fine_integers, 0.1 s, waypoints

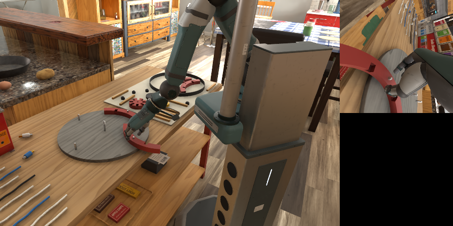R 133 453 53, 39 15 -91, -36 93 0, 22, tips 15 21 124, 15 72 126, 6 43 74. Base. Camera -662 643 617, 80 -34 -49, -37 -93 5
13274,45314,5263,-4964,26653,1127,2233,1541,2057,12421,1515,7244,12564,627,4336,7400,0,0,0

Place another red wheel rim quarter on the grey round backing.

17140,43991,6287,-894,28839,548,637,1538,3150,12421,1513,6224,12556,625,4392,7352,0,0,-5
